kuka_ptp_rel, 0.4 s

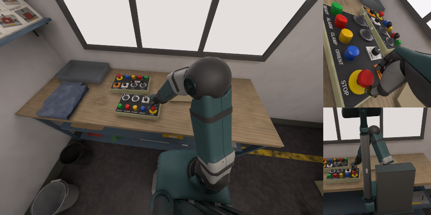R joints -32 25 124 -6 0, 481 282 87, -1 0 -100, 85 53 -1, 33, tips 13 11 124, 15 74 125, 6 44 74. Torso joints 607. Base. Camera 13 180 747, 57 5 -82, 9 -100 0

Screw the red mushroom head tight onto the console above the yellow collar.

PTP_REL {A1 -3.18, A2 0.42, A3 -0.73, A4 0.68, A5 -0.43}
GRIP(21.2)
SET_thumb({thumb_x 1.6, thumb_y 1.6, thumb_z -0.7})
SET_index({index_x -0.6, index_y 3.5, index_z 0.6})
SET_base({forward -0.2, left 0.0, turn_left -0.05})
